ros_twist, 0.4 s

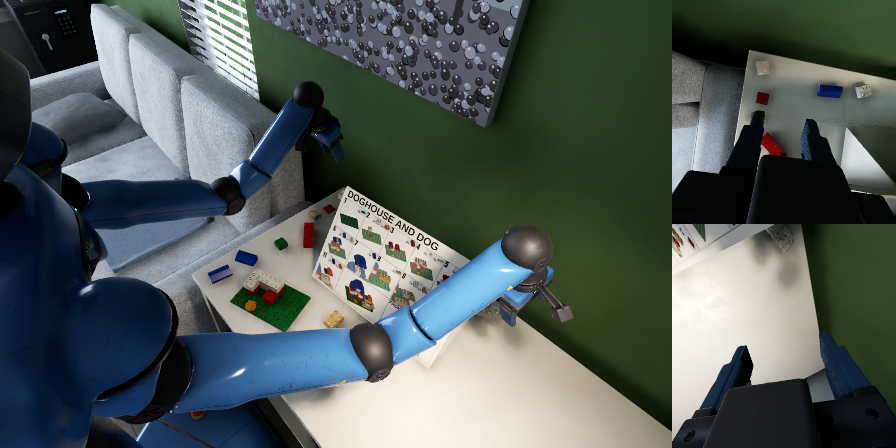R 706 -452 272, 32 -12 -94, 94 -9 33, 73. L 748 194 276, 36 1 -93, 1 -100 -1, 41. Base. Camera 126 -548 978, 45 53 -72, 76 -65 0

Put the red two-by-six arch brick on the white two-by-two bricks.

right_twist: {linear: {x: 0.000, y: 0.000, z: 0.000}, angular: {x: 0.00, y: 0.00, z: 0.00}}
right_gripper: {position: 0.073}
left_twist: {linear: {x: 0.087, y: 0.014, z: -0.008}, angular: {x: -0.01, y: 0.05, z: -0.05}}
left_gripper: {position: 0.041}
cmd_vel: {linear: {x: 0.000, y: 0.000}, angular: {z: 0.000}}
